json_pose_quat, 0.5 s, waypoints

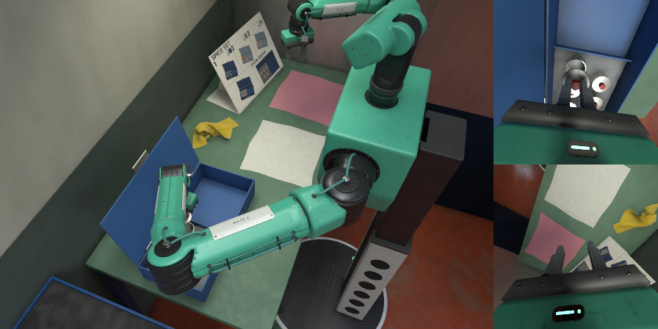R 382 -414 1220, -1 1 -100, 76 64 0, 44. L 544 245 1009, 0 1 -100, -100 0 0, 16. Base. Camera 84 794 2135, 24 -57 -78, -93 -37 -1
{"right": {"position": [0.382, -0.414, 1.220], "rotation": [0.005, -0.421, -0.907, -0.001], "gripper": 0.044}, "left": {"position": [0.544, 0.245, 1.009], "rotation": [0.003, -0.708, 0.706, 0.001], "gripper": 0.016}, "base": [0.000, 0.000, 0.000]}

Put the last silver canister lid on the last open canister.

{"right": {"rotation": [0.004, -0.421, -0.907, -0.001]}, "left": {"position": [0.544, 0.245, 0.969], "rotation": [0.003, -0.709, 0.706, 0.002], "gripper": 0.010}}
